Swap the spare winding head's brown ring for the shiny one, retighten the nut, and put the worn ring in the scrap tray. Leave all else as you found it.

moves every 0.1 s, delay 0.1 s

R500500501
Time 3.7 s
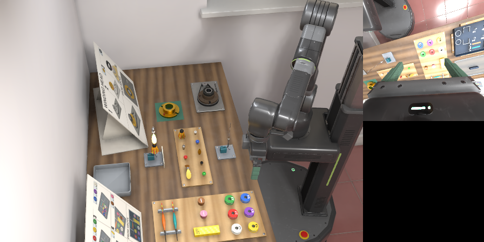C546 R556770469500600500496500400110e604677540

R500497501
R500491501e500492500
R500484502e500483500
R500478501e500478500
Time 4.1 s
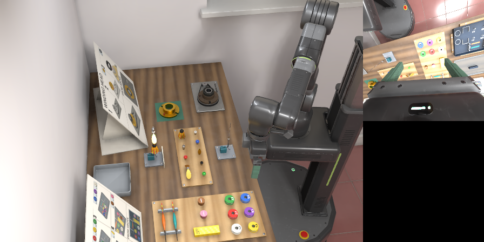C546 R556766469500600500496500400110e604674540

R500474501e501478501
R500474501e501479501
R500478501e500480500
R500479501e500480500
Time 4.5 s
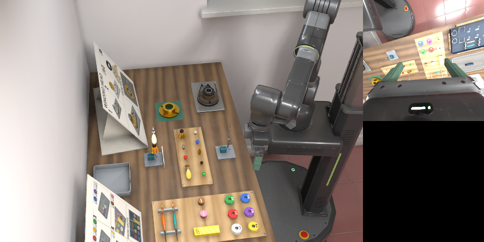C546 R556756469500600500496500400110e604665541

R500480501e500480500
R501480501e500480500
R501481501e500480500
R500481502e500480500
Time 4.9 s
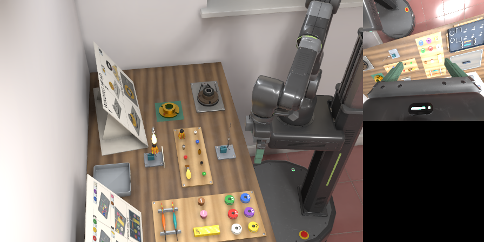C546 R556747469500600500496500400110e604656541

R500484502e499480499
R500490501e499485498
hold
hold
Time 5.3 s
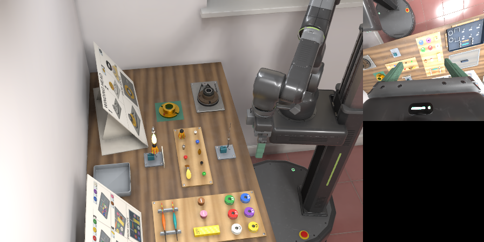C546 R556743469500600500496500400110e604650540

R500499502
hold
hold
R498503512500505500468
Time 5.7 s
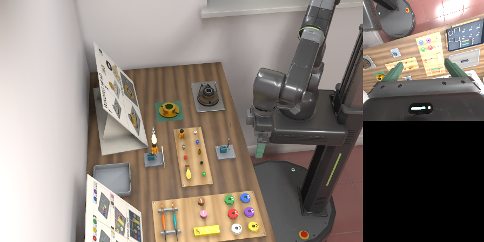C546 R556743469500600500496500400110e604650540

R495507525500511500500
R492510541499518500500
R490514551499524500500
R489517559500529500500
